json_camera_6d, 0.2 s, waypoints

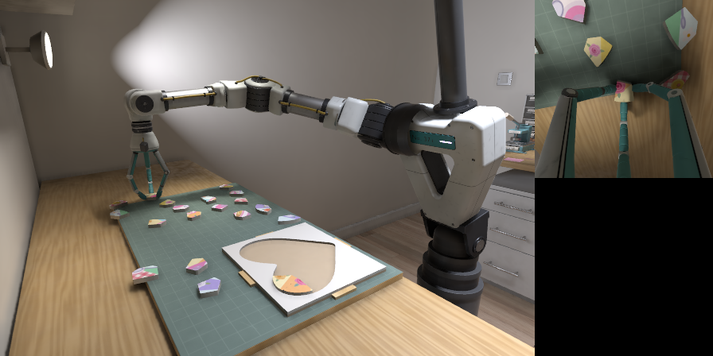R -375 52 1051, 3 96 29, -98 -2 18, 32, tips 0 -22 199, 20 12 199, -19 11 199. Base. Camera 1169, -3 -96 -28
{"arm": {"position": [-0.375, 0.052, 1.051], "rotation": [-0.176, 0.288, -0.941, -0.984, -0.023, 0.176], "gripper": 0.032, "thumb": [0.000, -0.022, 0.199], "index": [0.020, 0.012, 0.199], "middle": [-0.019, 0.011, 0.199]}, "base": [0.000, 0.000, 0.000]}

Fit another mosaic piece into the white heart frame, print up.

{"arm": {"position": [-0.365, 0.037, 1.036], "rotation": [-0.098, 0.288, -0.953, -0.995, 0.000, 0.102], "gripper": 0.017, "thumb": [0.000, -0.015, 0.197], "index": [0.010, 0.006, 0.196], "middle": [-0.008, 0.005, 0.196]}, "base": [0.000, 0.000, 0.000]}
